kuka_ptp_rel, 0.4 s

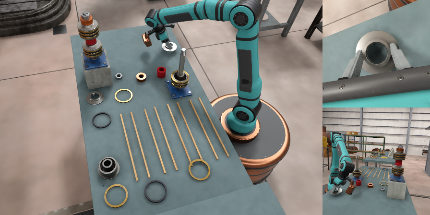R joints 51 14 105 -19 84 -37, 392 -520 48, -47 7 -88, 14 99 0, 57. Camera 890 746 1111, -22 -58 -79, -95 30 4

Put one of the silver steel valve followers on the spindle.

PTP_REL {A1 0.91, A2 -5.29, A3 -2.82, A4 8.10, A5 3.04, A6 6.66}
GRIP(41.0)
